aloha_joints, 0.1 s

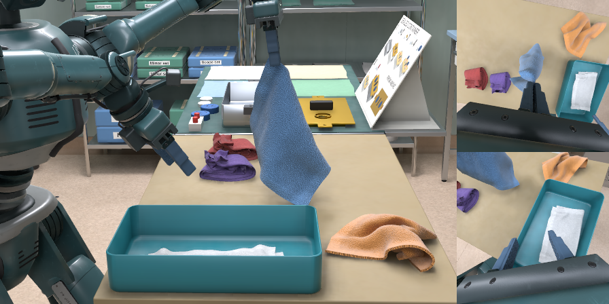R joints 113 34 -102 133 -103 54 -128, 359 3 177, 34 46 -82, 82 -57 2, 61. L joints 132 58 -105 102 109 -103 58, 429 303 306, 11 4 -99, 27 -96 -1, 4. Torso joints 370. Base. Camera 912 -1008 576, -39 86 -32, 91 40 -3
[2.301, 1.011, -1.831, 1.772, 1.908, -1.796, 1.019, 0.03, 1.974, 0.600, -1.788, 2.327, -1.802, 0.940, -2.242, 0.55, 0.370, 0.000, 0.000, 0.000]

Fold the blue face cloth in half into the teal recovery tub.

[2.327, 0.997, -1.795, 1.763, 1.980, -1.856, 0.998, 0.00, 1.974, 0.600, -1.788, 2.327, -1.802, 0.940, -2.241, 0.55, 0.370, 0.000, 0.000, 0.000]
